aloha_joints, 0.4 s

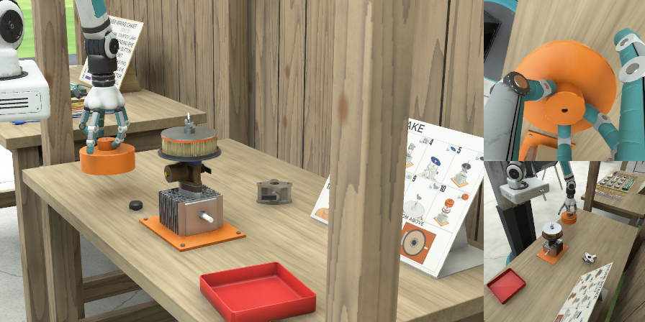R joints -46 32 128 -1 20 64, 336 285 888, 0 -1 -100, 95 -30 0, 43, tips 0 -29 146, 90 -29 145, 17 24 146, -17 24 146, -89 -29 145. Torso joints 762. Base. Camera 31 -1671 1395, 32 91 -28, 94 -33 0
[-0.801, 0.560, 2.233, -0.015, 0.350, 1.123, 0.27, 0.000, -0.029, 0.146, 0.090, -0.029, 0.145, 0.017, 0.024, 0.146, -0.017, 0.024, 0.146, -0.089, -0.029, 0.145, 0.762, 0.000, 0.000, 0.000]

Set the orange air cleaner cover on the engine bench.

[-0.828, 0.745, 2.164, 0.000, 0.225, 1.146, 0.18, 0.000, -0.014, 0.139, 0.089, -0.029, 0.145, 0.008, 0.011, 0.140, -0.009, 0.015, 0.141, -0.090, -0.029, 0.145, 0.762, 0.000, 0.000, 0.000]
